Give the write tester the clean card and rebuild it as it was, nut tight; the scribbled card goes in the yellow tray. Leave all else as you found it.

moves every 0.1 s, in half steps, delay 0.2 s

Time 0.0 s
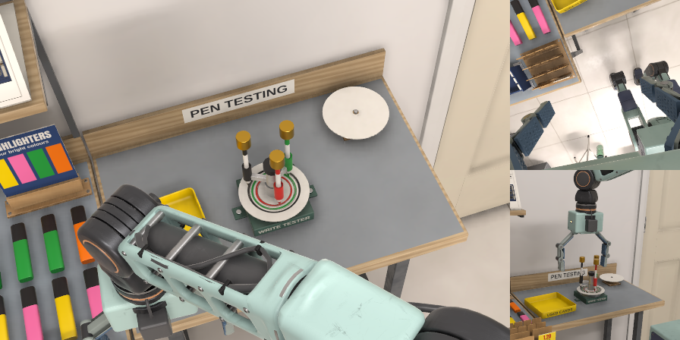C556 R455722341500600500598500522138e520622289

hold
B502498500
B507493500
B515485500
B522478500
B527473500
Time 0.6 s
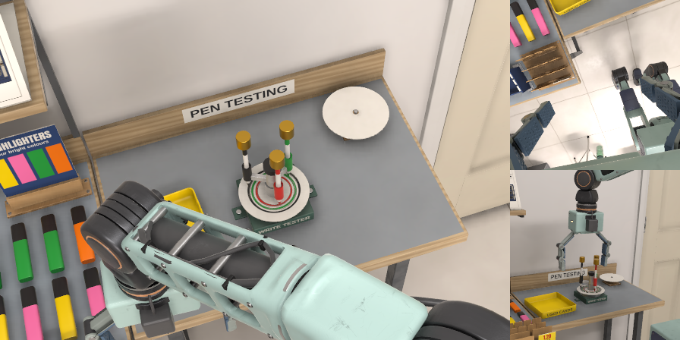C556 R458722344501600500598499522138e523622293

B530470500
B533467500
B533467500
B530470500
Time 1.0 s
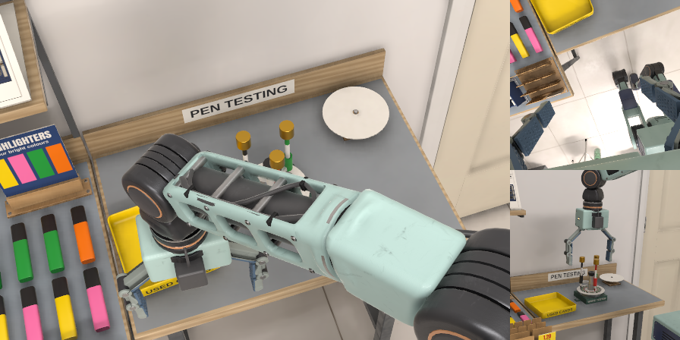C556 R468722360500600500598500522138e533622308

B527473500
B522478500
B516484500
B509491500
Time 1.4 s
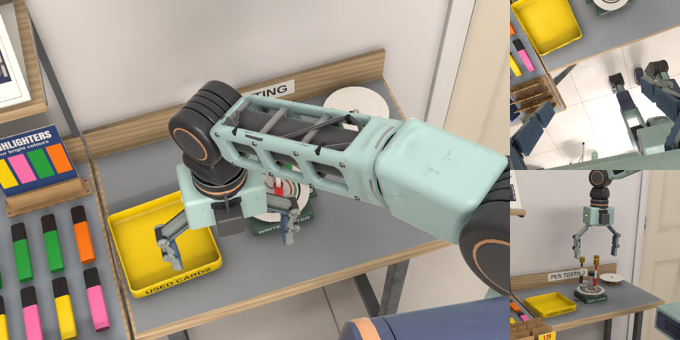C556 R477722374500600500598500522138e542622323

hold
hold
hold
hold
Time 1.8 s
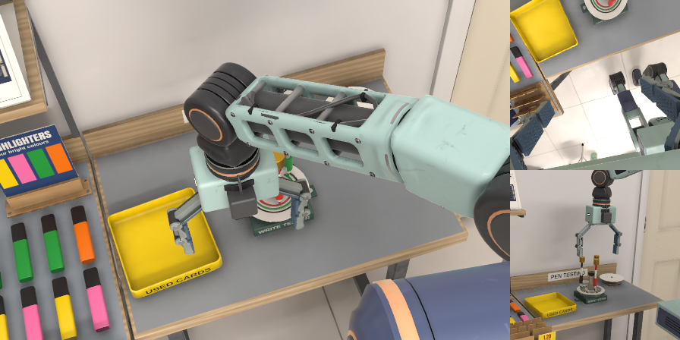C556 R479722377500600500598500522138e544622326

hold
R504498503504492501494
R509498505510482503483
R515496506515476506500
R519494507517474506500
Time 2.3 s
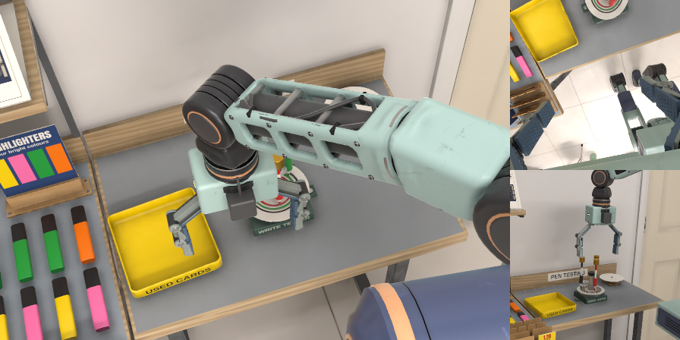C556 R479722377500600502597500526137e545621324

R513496506512482504500
hold
hold
hold
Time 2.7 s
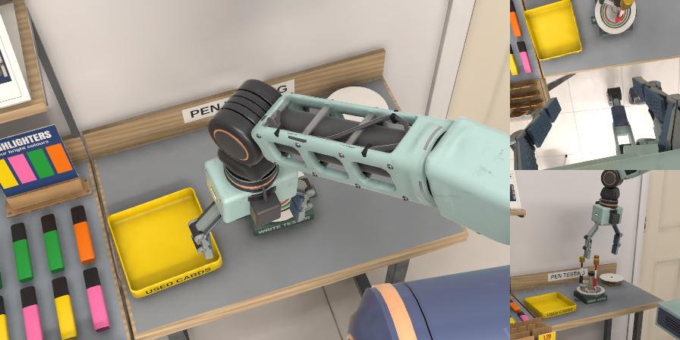C556 R482721378495599511592500540121e550620319

hold
Re503500508
hold
hold
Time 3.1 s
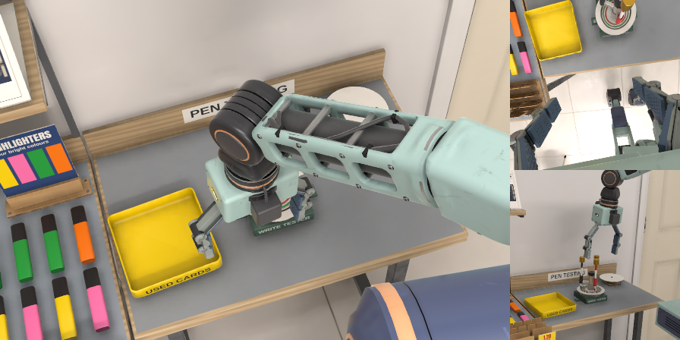C556 R482721378495599511592500540121e550620319

hold
Re505502509
hold
R502500502500500500500
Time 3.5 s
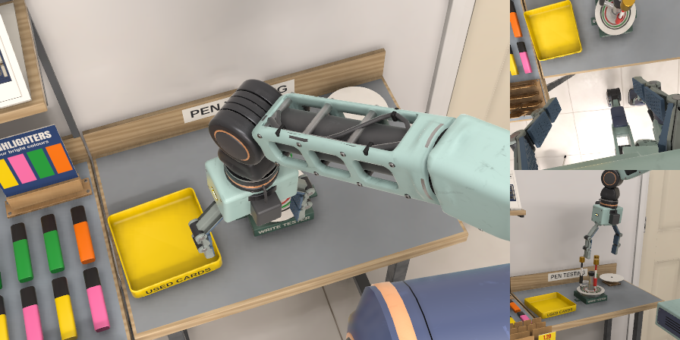C556 R482721378495599511592500540121e550620320

Re507500511
hold
Re510502516
hold
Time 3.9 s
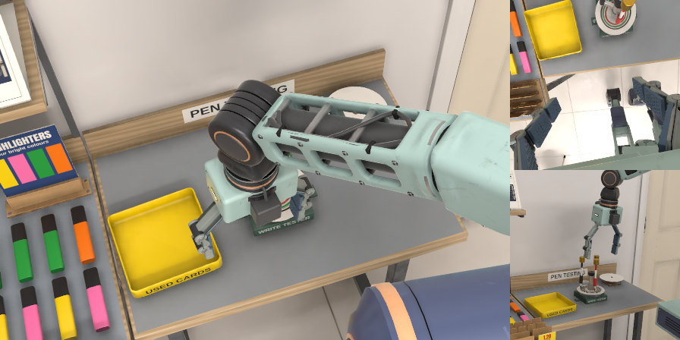C556 R482721379495599511592500540121e552620322

R500500500e515502524
Re521504535
Re525508540
R504500503502494500489e530506530
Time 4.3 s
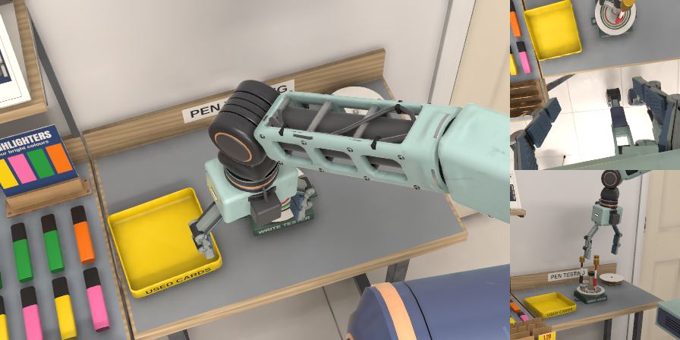C556 R482721378495599511592500540121e555621327

R511498506508484503500e540504516
R517498506511476506479e555506510
R519496509515472510500
R521496511515470510489
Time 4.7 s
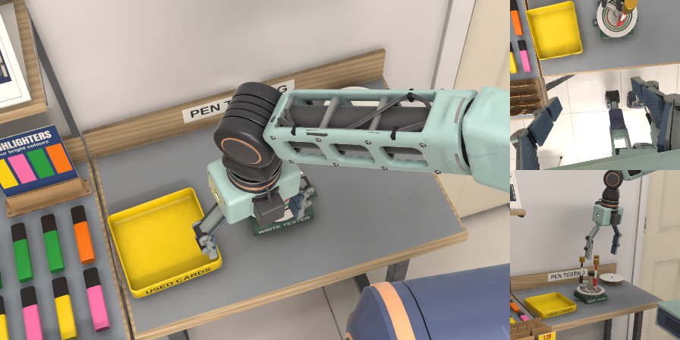C556 R484721379493599514588500547107e564622332

R524498515514468512500
R527502522516468514485
R534506531514468514500
R539512540514470514486
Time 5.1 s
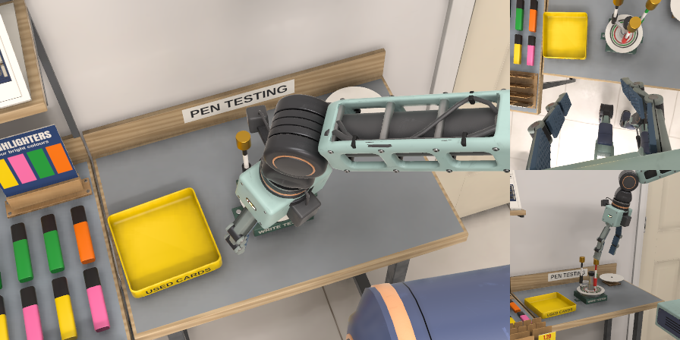C556 R489720382480595523575500567088e584628337

R545518553514470516500
R552522560512470518487
R557526568511472520500
R560532575511472520487
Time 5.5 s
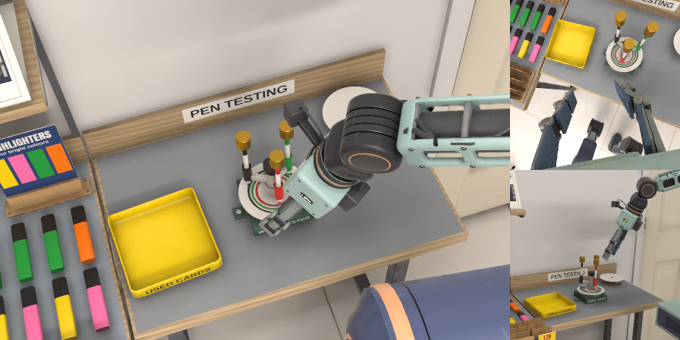C556 R498723392462589526557500582068e605640343

R562532577509472519500
R562532581509472519487
R561534581509474519500
R560534579509474521490
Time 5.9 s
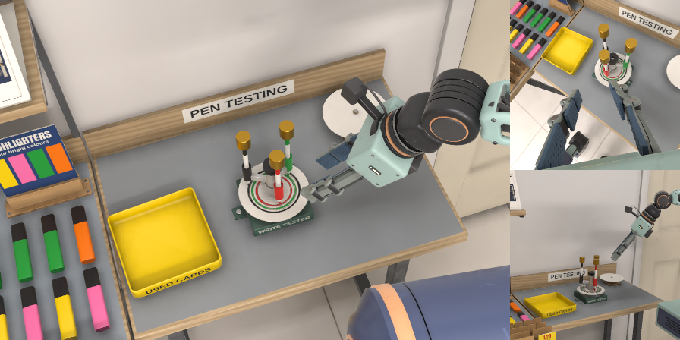C556 R511730408444580522537501593049e628668350

R548532573507472521500
R533530567505472521497
R506528557503474523500
R486526546503474525500
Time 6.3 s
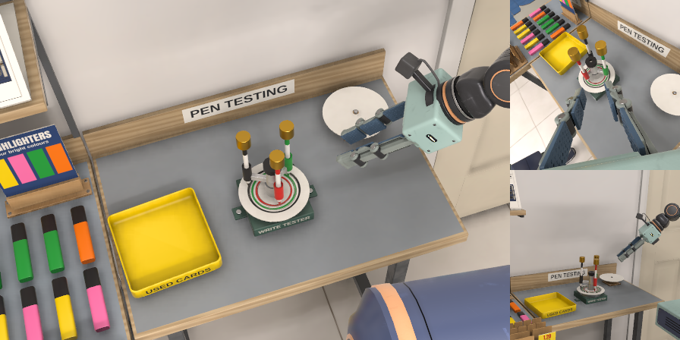C556 R523738425428568512517501599034e635699356

R467524538503474525500e462594553
R457520530501474522500e452580556
R461516523500480518500
R472512516500486514500
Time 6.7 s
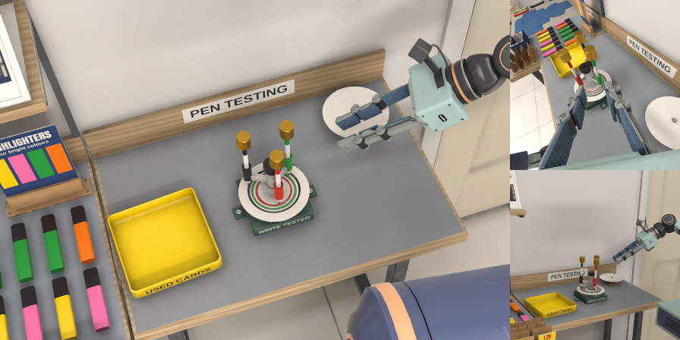C556 R519743435415553496496501600033e627720369

R485506506501494508500
hold
hold
hold
